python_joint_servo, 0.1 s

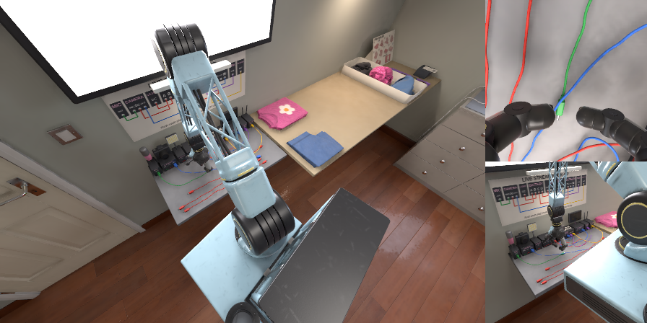R joints 14 48 0 119 1 12 -15, 596 -126 78, 2 0 -100, 100 1 2, 22, tips 0 -24 158, 30 125 157, 0 21 160, -30 125 157. Torso joints 633. Base. Camera -9 150 994, 41 -42 -81, -72 -69 0
arm.servo_j([0.240, 0.839, 0.006, 2.078, 0.017, 0.204, -0.261])
arm.gripper.move(0.022)
arm.move_thumb(0.000, -0.024, 0.158)
arm.move_index(0.030, 0.125, 0.157)
arm.move_middle(0.000, 0.021, 0.160)
arm.move_ring(-0.030, 0.125, 0.157)
torso.move(0.633)
base.move(0.000, 0.000, 0.000)

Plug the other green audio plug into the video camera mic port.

arm.servo_j([0.272, 0.856, 0.064, 2.086, -0.115, 0.158, -0.422])
arm.gripper.move(0.017)
arm.move_thumb(0.000, -0.023, 0.158)
arm.move_index(0.030, 0.125, 0.156)
arm.move_middle(0.000, 0.017, 0.160)
